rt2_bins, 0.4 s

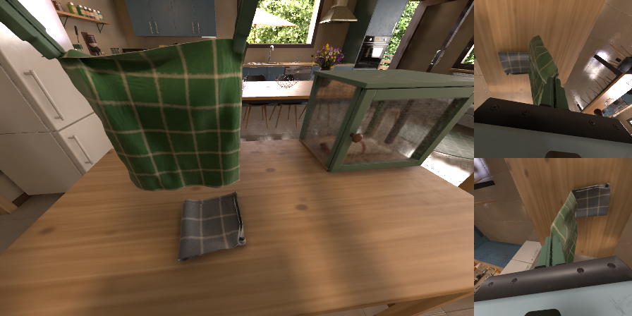R 575 -63 1220, 36 21 -91, -93 0 -37, 2. L 581 241 1214, 35 -25 -90, 93 -1 37, 2. Base. Head -8 35. Camera 235 -12 1214, 81 -11 -57, -14 -99 0

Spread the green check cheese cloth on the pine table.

0 128 128 128 128 128 128 253 128 128 128 128 128 128 255 128 128 128 128 128
